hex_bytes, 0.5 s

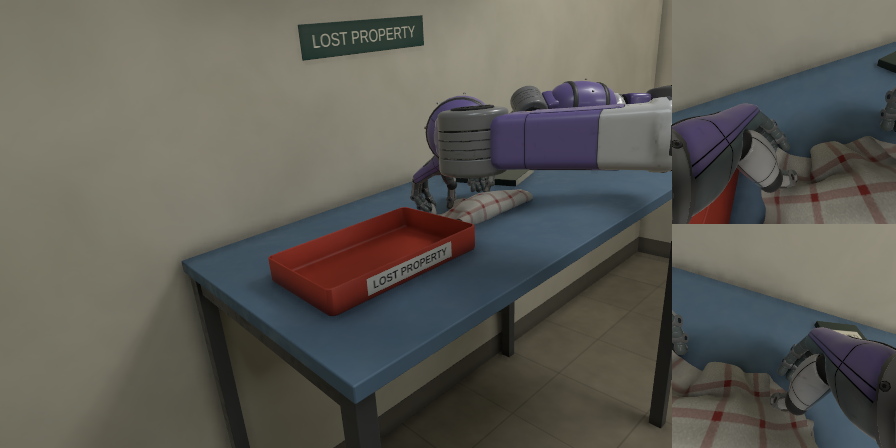R 319 346 1132, -19 97 -15, -37 7 93, 27, tips 15 26 124, 21 68 125, 4 68 125, -12 69 122. L 201 346 1045, 19 97 14, 78 -6 -63, 29, tips 15 -25 124, 21 -69 125, 4 -69 125, -13 -70 122. Base. Camera 381, -4 33 94, 99 12 0

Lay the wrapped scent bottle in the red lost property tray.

8C2A076BE8017FB7E19B27FF7D68018008248008008238008008248008EC6136A47FD7F281095A7FF8318008007CF8008007CE8008007CE800800800800
